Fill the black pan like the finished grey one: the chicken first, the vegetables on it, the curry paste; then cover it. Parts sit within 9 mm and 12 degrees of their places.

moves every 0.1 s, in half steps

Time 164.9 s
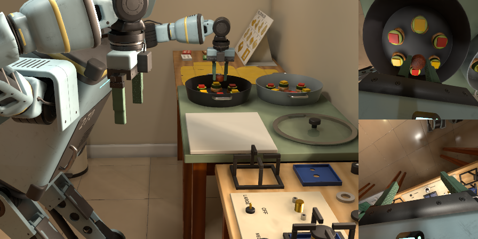C521 R476581472501600500520500598110e407548442 L545638713500600501599500488034e468591715

L495506504
hold
hold
L500518500
L500540500
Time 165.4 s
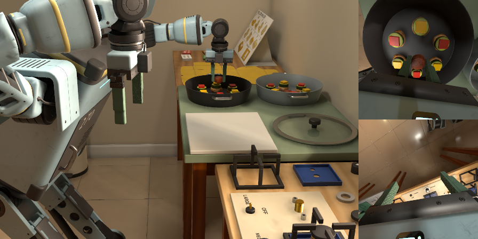C521 R476581472501600500520500598110e407548442 L544640713500600500599500487034e467591716

L501556502
L501560502
L500552500
L500536500
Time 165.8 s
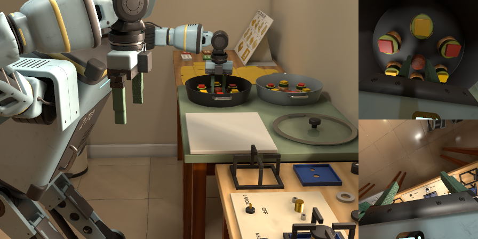C521 R476581472501600500520500598110e407548442 L544651714499600500599501487034e467593716

L500520500
L500508500500500500510
hold
hold
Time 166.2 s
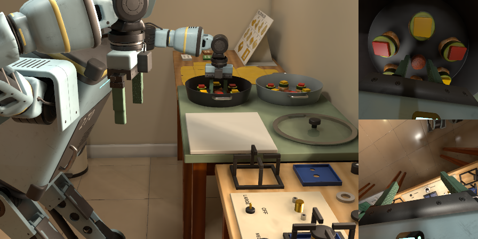C521 R476581472501600500520500598110e407548442 L544655714500600500599500487044e467593715

hold
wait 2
L500500500500500500497
hold
L500500500500500500497
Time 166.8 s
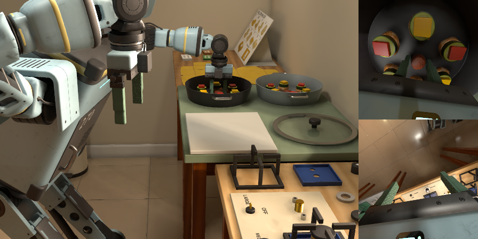C521 R476581472501600500520500598110e407548442 L544655714500600500599500487041e467593715

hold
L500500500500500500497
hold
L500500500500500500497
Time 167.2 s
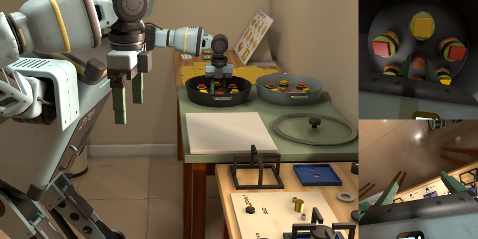C521 R476581472501600500520500598110e407548442 L544655714500600500599500487035e467593715

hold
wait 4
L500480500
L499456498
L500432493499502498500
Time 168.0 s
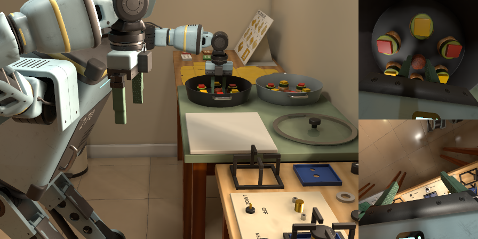C521 R476581472501600500520500598110e407548442 L544652714500600500599500487034e467592716

L499418481500506500500
L499428451500516500496
L500452418500526500509
L501476400500534500509
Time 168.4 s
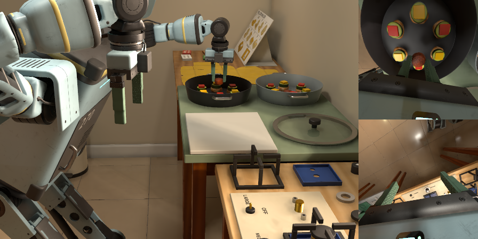C521 R476581472501600499520500598110e407548442 L544636703501600500597500476034e468591715

L501492393498536501500
L500500391498536501500
L500502391500536500500e539500486
L499502390500536500500e545500480
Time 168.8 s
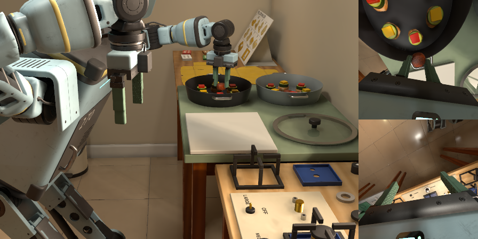C521 R476581472501600499520500598110e407548442 L543635680500600501587500450034e474592713

L502498390498536501500
L500500391498536501500
L500500391500534500500
L500504391500534500500
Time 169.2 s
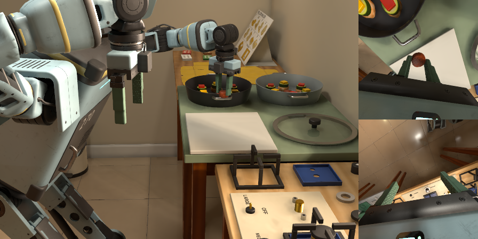C521 R476581472501600499520500598110e407548442 L543635656500600501571500429034e486594706

L500506391498536501500
L500510391497536500500
L499516394499536498500
L500526401500532500500
